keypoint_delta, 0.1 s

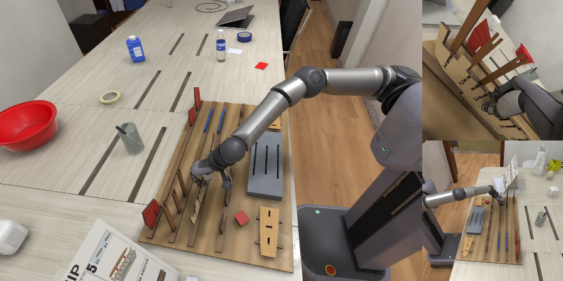R -62 638 408, 0 100 0, -98 0 21, 1, tips 13 30 105, 20 44 106, 5 44 106, -9 34 55. Base. Camera 711, -4 73 69, 100 5 0

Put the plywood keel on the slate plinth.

R500501500495499501504499499t505534481i496483491m499486490r500500497 B500500500
